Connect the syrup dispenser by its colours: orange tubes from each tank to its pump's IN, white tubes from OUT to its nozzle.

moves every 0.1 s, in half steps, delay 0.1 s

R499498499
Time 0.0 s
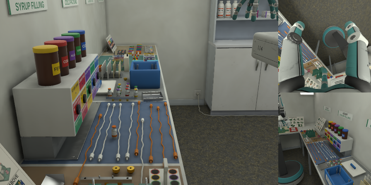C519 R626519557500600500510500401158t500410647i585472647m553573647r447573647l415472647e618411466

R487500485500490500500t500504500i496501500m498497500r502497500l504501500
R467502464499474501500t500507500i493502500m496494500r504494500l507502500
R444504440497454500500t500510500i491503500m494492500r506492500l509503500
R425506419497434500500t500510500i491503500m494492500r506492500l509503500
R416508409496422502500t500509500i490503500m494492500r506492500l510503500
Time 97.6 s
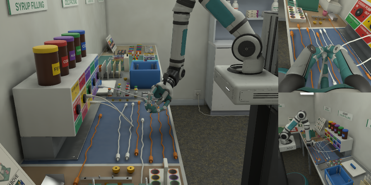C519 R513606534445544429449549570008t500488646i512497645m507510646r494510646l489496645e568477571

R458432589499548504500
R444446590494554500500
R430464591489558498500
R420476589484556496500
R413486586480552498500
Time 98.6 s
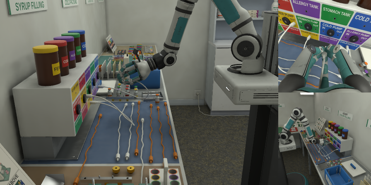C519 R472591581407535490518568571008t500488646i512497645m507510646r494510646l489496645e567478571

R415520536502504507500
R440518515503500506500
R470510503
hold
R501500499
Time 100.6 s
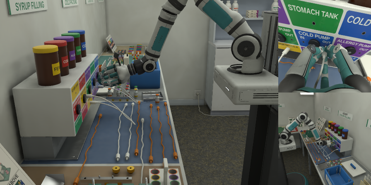C519 R452595588405530492516569571008t500488646i512497645m507510646r494510646l489496645e557487574

R489500500
R501498501
hold
R504500501
hold
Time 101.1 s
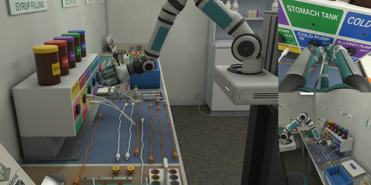C519 R451595588405530492516569571008t500488646i512497645m507510646r494510646l489496645e556488574

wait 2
R496498502
R489498500
R483498501
R477500501
R472500501
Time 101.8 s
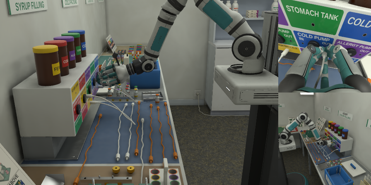C519 R450595588405530492516569571008t500489646i512497645m507510646r493510646l489496645e556488574

R469500501
R472500501
hold
hold
R490500502t500517489i477507484m485478482r515479483l524508483
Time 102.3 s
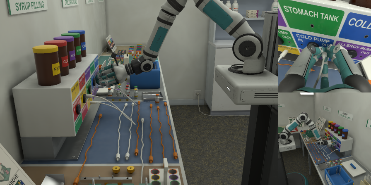C519 R449595588405530492516569571008t500489646i512497645m507510646r493510646l489496645e555489574

R503498500t500505497i493502496m495493496r505493496l508503496
R506498500t500499500i500501500m499500500r499500500l500501500
R507498501i500500499m500500499l499500500
R511498500t500500499i500500499m500501499r500500499
R520498499t500500499i500500499r500500499l500500499
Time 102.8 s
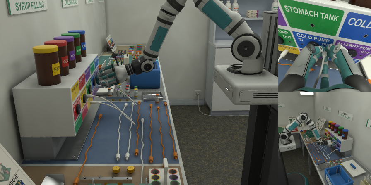C519 R449595588405530492516569571013t500486647i514496646m508512647r492512647l487495647e556488574

R530494500t500498499i502500499m501502499r498502499l498500499
R535488500t500493500i506498500m505506500r495506500l492498500
R538480500t500490501i510496501m507508500r494508501l490498501
R537476499i507497502m505506501r495506501l492498501
R523482499i504498501r497504500
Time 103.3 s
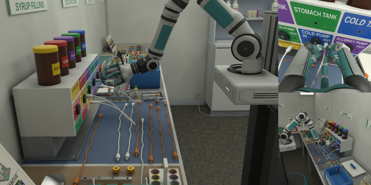C519 R458593588405530492516568571029t500478646i521494646m513518646r487519647l480493646e561483573

Rt500499500
hold
Rr500499499
Rr500498500
hold
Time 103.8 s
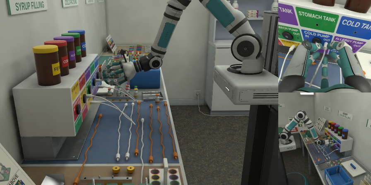C519 R459591588405530492516569571034t500476647i523493647m514520647r485522647l477493647e562482573

Rr500497500
R503498500r501497499
R504496501500498500500
R514490499514488497500
R525482496534472493500
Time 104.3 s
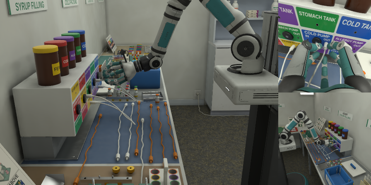C519 R460591588405530491515568572034t500476647i523493647m514520647r485521647l477493647e563481573

R533474487553454492500r501497499
R532472478568442492500r501498499
R524476471575436493500r501500500
R514480467576434494500r500501500
R508486464575432496500
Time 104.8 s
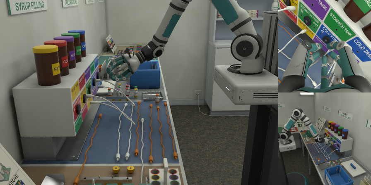C519 R467586583416546472482524595032t500476647i523493647m514520647r486518646l477493647e572475572

R506488464572432499500
R503496465572432501500
R501506466572432501500
R499516472572432501500
R498522479572430501500
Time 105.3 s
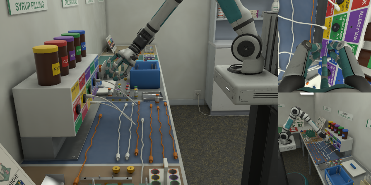C519 R468586573439572467425461553033t500476647i523493647m514520647r486519646l477493647e575471564

R497528483571430500500
R497530486569430502500
R497534489568428503500
R497536492567426502500
R495538493564424502500
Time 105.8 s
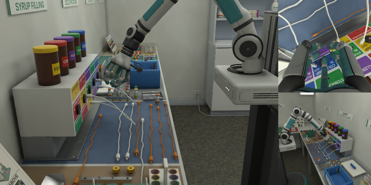C519 R467594569454587484417451474033t500476647i523493647m514520647r486519646l477493647e571473560

R494540495561422502500
R496548496557424501500
R494554497551430498500
R493556499531456496500
R493552502511484497500
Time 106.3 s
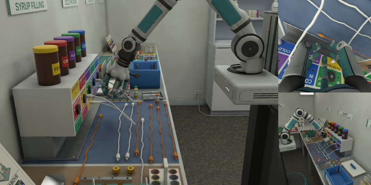C519 R465607568458591502462485409033t500476647i523493647m514520647r486519646l477493647e562478556

R497532503503498497500
R501510501
hold
hold
hold
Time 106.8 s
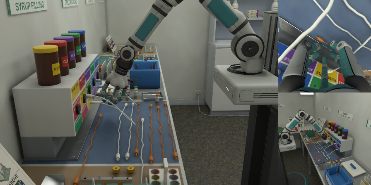C519 R464614568460592505468491406033t500476647i523493647m514520647r486519646l477493647e557482556

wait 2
R485522511
R467546521
R460556526
R463552523499500501500
R472546515
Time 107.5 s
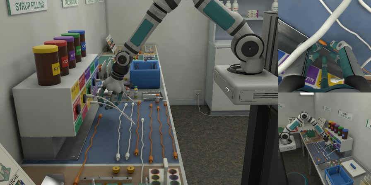C519 R458623572461592504468491406033t500476647i523493647m514520647r486519646l477493647e550489559

R479542508
R485532505
R492522503
R496512502
R500506500t500502500i498500500m499498500r501499500l502500500
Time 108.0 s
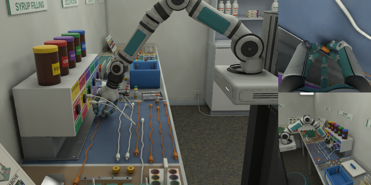C519 R452634574460592504468490406033t500476647i523493647m514520647r486519646l477493647e543499561

R500504500t500505500i495501500m497495500r503497500l505501500
R501504499
Rt500505500i496501500m497495499r503497500l505502500
R501502499t500505500i497502501m496495500r502496500l505502500
Rt500505500i497502501r502496500l505502500
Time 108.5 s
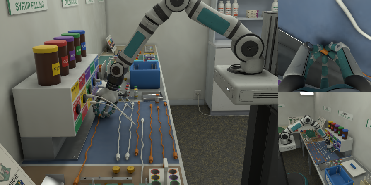C519 R451635574460592504468490406022t500481647i517494646m511515647r489516646l482494647e542500560

Rt500499500i497502501m499500500r503496500l500500499
Rt500499499i496502500m500500499r503496500l500500499
Ri495502500r500501500
R503500500i495502500
R517500497503494500500i495501500
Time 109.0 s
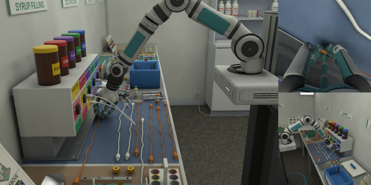C519 R451635573460592504468490406020t500481647i511497647m511514647r489513647l482494647e542500560

R532500494506488500500i493502501r500501500
R545500493506484500500i493502501m499499499r502499499l502500499
R551500490506484500500t500504498i494502495m495494496r506494496l507502496
R553500489507486498500t500505498i494502493m495493496r507493496l509503496
R553500489507486498500l508502496
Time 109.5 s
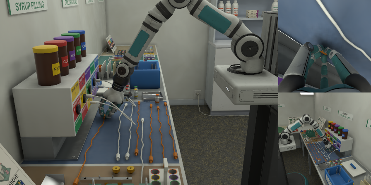C519 R461635571460591504479495402017t500483645i506498648m509512645r488513647l483495646e546494559

R548502490506484500500
R541504491506486500500
R525504496504490498500t500499499i503500499m501501500r502500498l500499499
R511506500t500492500i515497501m507509502r497507500l492496501
Rt500488501i523494502m510514502r494513501l486495502
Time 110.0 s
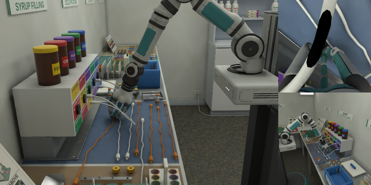C519 R470635569459591505490501400015t500483645i505497644m507511644r489511645l486496644e549491558

R504506501t500488502i522494503m509512502r493513502l486495503
Rt500493501i517495503m507509502r495509501
R504502501i515495503m506507502r497504500
R504502501i515495504m506507503r499501500l499500500
R503500500i516495504m506507503
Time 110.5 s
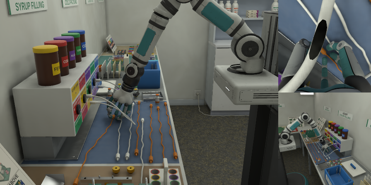C519 R470635569460591505490501400041t500470647i521493644m514521645r482524646l472491647e548491558

R503496500i516495505m506506503
R504490498499500499500i515496505m506506502
R501482496498494493500i514496504
R499476499501490487500m500499500
R497472503504488484500t500501500i504499501m498498499r501499500l502500500
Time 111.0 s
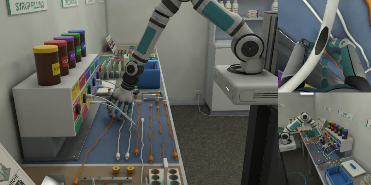C519 R470632569463593503494500400048t500470647i536488648m521528648r482525647l472491647e550489558

R497470503505486480500t500505500i491503499m495494499r503496500l505501500
R497470500505482474500i485505498m496494499
R496472499505480472500t500504500i491503498m496495500r503496500
R497474500503480473500i493502499m497496500
R496476502503480473500t500502499i496501499m498498499r502498499l504501499
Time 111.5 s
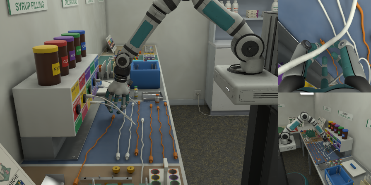C519 R470626569481598502508504400037t500475647i527491647m516522647r485521647l476492647e550489558

R497478500503480473500t500501500i497501500m499499500r501500500l501500500
R500486500504486481500i498501500m499499500
R501494501l499500500
hold
hold
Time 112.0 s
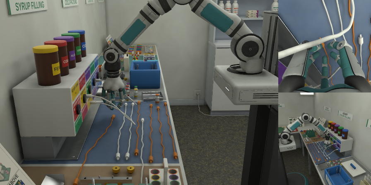C519 R469622569499600504522504403033t500476647i524492647m514520647r486520647l477492646e547493557

hold
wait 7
R497514503499516499500
R492530506499530499500
R490538507500536500500
R492536506501536501500
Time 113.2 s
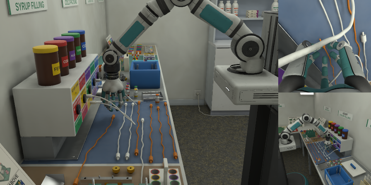C519 R468625569500600503511503401033t500476647i524493647m514520647r486520647l477492646e545496557

R496532504500524500500
R499528504499512501500
R500524503
R503520500
R503514500
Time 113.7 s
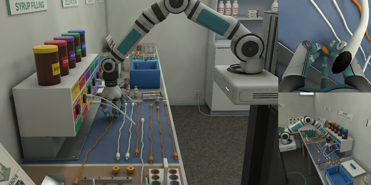C519 R467635570500600503492503400033t500476647i524493647m514520647r486520647l477492646e540502558

R503508500t500502500i498500500m499498500r501498500l501501500
R501504501t500502499i498501499m498498499r501498499l502501499
R503502503t500503499i496501498m497496498r502496498l504501498
hold
R503500503501500499500i497501499
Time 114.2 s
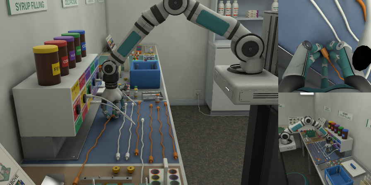C519 R467636571500600503492503400028t500478646i522493646m513518646r487518646l479493646e540503559

R503496500513500498500
R503492494527500498500
R502490491534500499500
R501488493534500499500
R500488494534498499500
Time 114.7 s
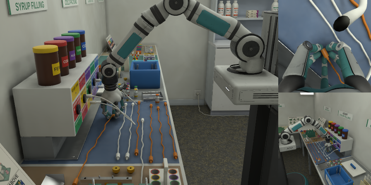C519 R467635570502597523492523403025t500479646i519494645m512516645r487517645l481494645e539503551

R500490494535496497500
R501492493535492497500
R501492493534490499500
R501492493533488500500
R501494493535488500500
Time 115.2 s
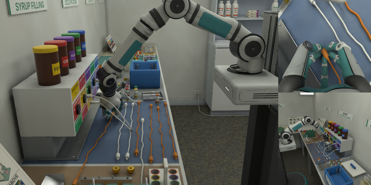C519 R466632569501585552498552415025t500479646i519494645m512516645r487517645l481494645e538507541

R502496491535488500500
R502496489535488503500
R504496490535486503500
R504498490537486501500
R504498490537488504500
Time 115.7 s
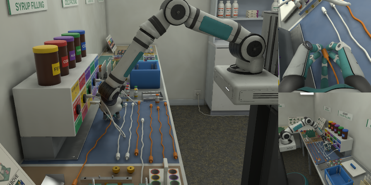C519 R466630568493565576506576435025t500479646i519494645m511516645r488517645l481494645e536513532

R504498490537488504500
R505498491535488503500
R505500491533488506500t500501501i501500502m500500502r500501502l499500502
R504500496521492503500t500503501i499500502m499499502r501499502l501500502
Ri498501501m499498501
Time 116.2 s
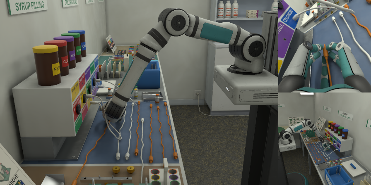C519 R466630565482539590507592461025t500480646i519494646m512516646r488517646l480493646e534522525

Rt500505500i496501500m497496500r503496500l504501500
R501498501500500500500t500505500i495502500m497495500r503495500l505502500
R501496501t500505500i495501500m497496500r504495500
Rt500505500i495502500m499499499r501499499l505502500
R501496501t500500499i499500500l505502500
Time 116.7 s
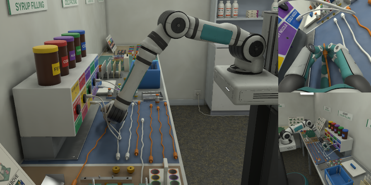C519 R466629565482538591508592463016t500485647i515495647m510512648r489514648l485495647e534522525

R501496501t500499499l505502500
R501494501i500500499
R503492503t500507497i489503494m494493495r506492495l508503494
R503484503t500516492i478507486m487483487r513482487l519506486
R500478503t500523486i468510476m480474477r519474477l529510475
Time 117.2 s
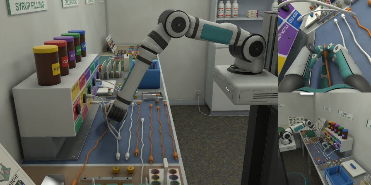C519 R466628565482538591508593463015t500486646i514496647m510512646r490514646l488496647e534521525

R500470503t500524483i466511471m479473473r520472473l532510471
R500466503r520473474l532510472
R501476501l531510473
Ri467510472
hold
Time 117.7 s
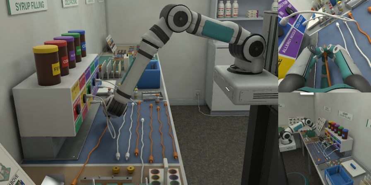C519 R466622565482538591508593463009t500490645i512497646m509510645r492511645l490497645e536516525

hold
hold
hold
R503496503496502504500
R504488504484510518500
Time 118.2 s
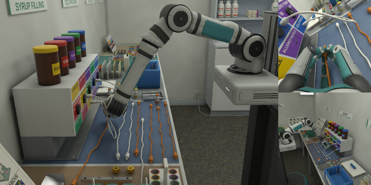C519 R466622565482538591507592463009t500490645i512497646m509510645r492511645l490497645e536516525

R504480504472520534500
R507470504457534553500
R510464504447544566500
R512464505445552569500
R509466505445556569500
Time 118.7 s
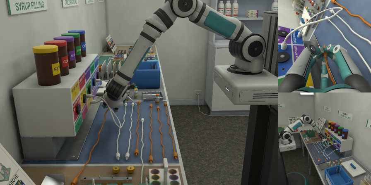C519 R468616566484562577450562440009t500490645i512497646m509510645r492511645l490497645e543500532

R510466504445558566500
R512470505444562563500
R509470505446566562500
R509470505447568557500
R509472505447570554500
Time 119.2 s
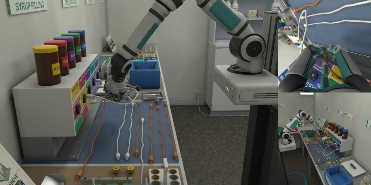C519 R470609566478583551404491473009t500490645i512497646m509510645r492511645l490497645e555484542

R510474507447572552500
R510474507447572549500
R509474505447574546500
R509476505445576542500
R510476507444572540500
